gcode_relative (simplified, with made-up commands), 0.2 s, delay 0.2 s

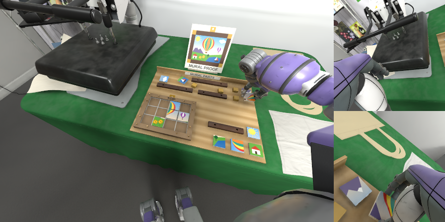R 424 -544 52, 1 0 -100, -42 -91 0, 47, tips 15 15 124, 24 77 125, 6 78 125, -10 41 58. L 357 239 408, 0 0 -100, -100 0 0, 96, tips 15 12 123, 21 -106 124, 4 -106 125, -13 -107 122. Base. Head -16 57. Camera 158 -20 519, 53 -15 -84, -28 -96 0

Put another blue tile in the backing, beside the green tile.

T1 G91 G1 X6.3 Y60.7 Z-0.5 A0.0 B0.4 C11.2 S32.6
T1 M100 (ring) 0.0 1.0 -0.5
